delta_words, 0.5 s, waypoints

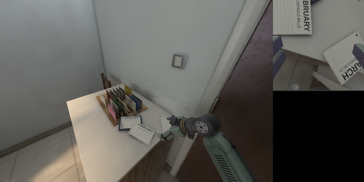R 164 462 362, -40 75 53, 55 -27 79, 114. Base. Camera 552, 0 50 87, 100 0 0

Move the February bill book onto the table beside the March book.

R left 92 up 4 away 3 tipnear 28 cw 1 tipright 22
